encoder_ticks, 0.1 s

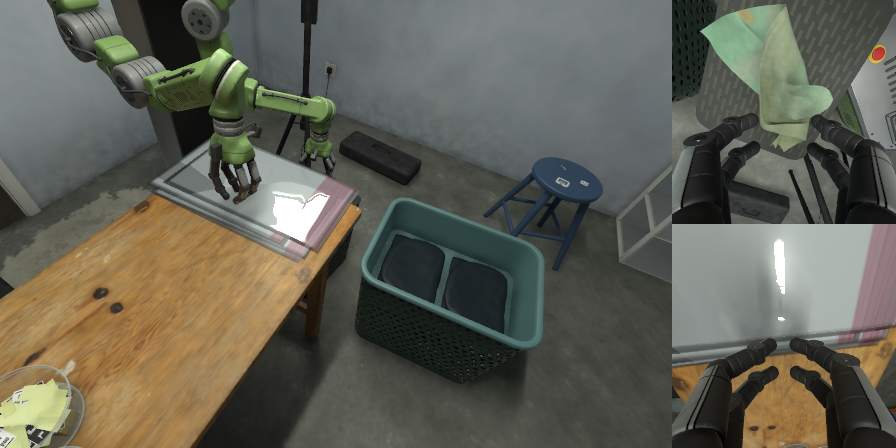R joints -39 23 35 60 113 146 112, 519 117 761, 15 -4 -99, 71 70 8, 14, tips 18 -15 147, 18 14 146, -18 14 146, -18 -15 147. L joints 70 -36 32 89 32 -102 22, 162 413 494, 1 0 -100, -50 -87 -1, 58, tips 19 37 147, 18 -36 146, -18 -36 147, -18 36 147. Torso joints 529. Camera 1119 123 1304, -63 26 -73, 28 96 10
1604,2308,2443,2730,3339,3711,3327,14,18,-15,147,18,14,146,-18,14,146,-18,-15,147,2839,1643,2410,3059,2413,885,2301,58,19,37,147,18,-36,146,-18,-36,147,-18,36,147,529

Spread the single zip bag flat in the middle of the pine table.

1538,2382,2377,2683,3350,3688,3410,14,18,-15,146,18,15,146,-18,15,146,-18,-15,146,2871,1620,2460,3117,2471,764,2329,58,19,38,147,18,-38,147,-18,-38,146,-18,38,146,530
